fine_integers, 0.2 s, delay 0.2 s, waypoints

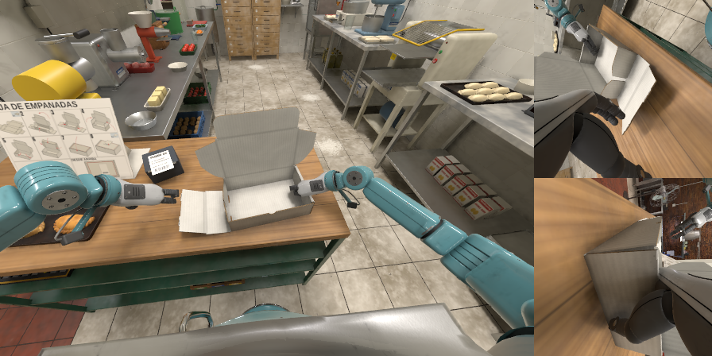R 513 -166 21, 62 11 -78, -16 99 2, 4, tips 16 38 124, 21 56 124, 5 56 125. L 424 290 128, 42 31 -85, -26 94 22, 85, tips 15 4 124, 21 -96 125, 4 -97 125. Base. Camera 120 -6 558, 65 -6 -76, -9 -100 0
51270,-16592,2134,-1865,24589,918,357,1602,3753,12358,2104,5575,12406,469,5645,12451,42430,29015,12813,-2739,26318,3838,8527,1491,357,12447,2130,-9638,12544,362,-9702,12546,0,0,0

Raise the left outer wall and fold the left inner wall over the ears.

51162,-16625,1366,-1914,24443,991,0,1879,6530,11055,2014,4066,11708,416,4894,12051,42021,31650,7058,-2903,26331,4150,8534,1501,349,12451,2125,-9661,12540,368,-9736,12544,13,67,2
